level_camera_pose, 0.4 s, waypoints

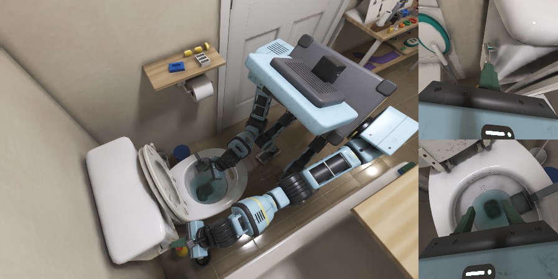R -30 1062 383, -56 82 -14, -24 0 97, 62. L -135 839 43, -82 56 -13, -15 1 99, 0. Base. Camera 1505, -1 87 50, 100 1 0
R493765346444582486476500597062 L466710261418556487485501599000 B500500500

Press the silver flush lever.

R492766346444582486476500597062 L466715260419557487485501599000
